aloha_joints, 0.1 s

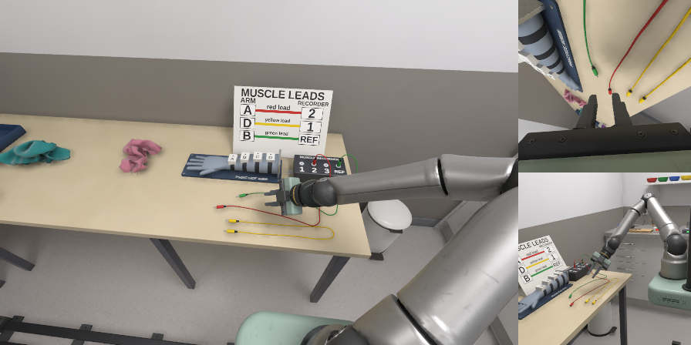R joints 54 52 67 135 37 -1 24, 461 171 105, 31 69 -65, -83 -14 -54, 23. Torso joints 506. Base. Head 6 47. Camera 12 158 717, 68 7 -73, 10 -99 0
[0.939, 0.915, 1.175, 2.359, 0.646, -0.020, 0.427, 0.21, 0.506, 0.000, 0.000, 0.000, 0.102, 0.821]

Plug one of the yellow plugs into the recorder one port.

[0.876, 0.898, 1.129, 2.340, 0.716, 0.058, 0.497, 0.21, 0.506, 0.000, 0.000, 0.000, 0.101, 0.821]
